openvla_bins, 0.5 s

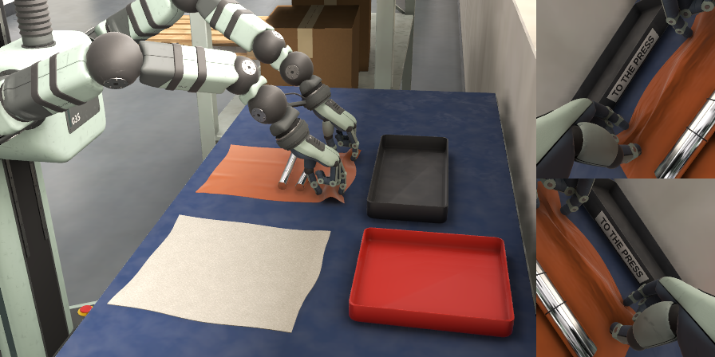R 104 21 1320, 4 90 43, 99 1 -12, 11, tips 11 32 103, 12 75 105, 5 37 62, -8 34 56. L 150 -51 1462, 4 90 43, -92 -14 37, 8, tips 10 -33 104, 12 -71 105, 5 -36 62, -8 -34 55. Base. Camera 606, -4 -90 -43

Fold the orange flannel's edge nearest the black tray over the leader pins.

128 126 127 128 128 128 27 128 131 128 128 128 128 128 128 128 128 128 128 128 126 127 128 128 128 6 128 125 128 128 128 128 128 128 128 128 128 128 128 128 128
